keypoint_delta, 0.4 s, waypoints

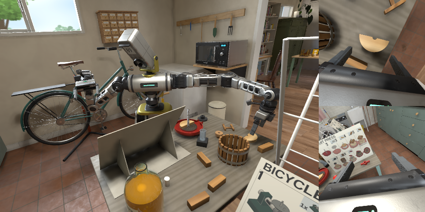R -436 276 875, 28 41 -87, -95 3 -30, 110. L 506 488 766, -12 98 14, 77 0 64, 110. Base. Camera 570, -2 39 92, 100 6 0

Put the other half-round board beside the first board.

R500500500 L507520501500500501501500499 B500500500
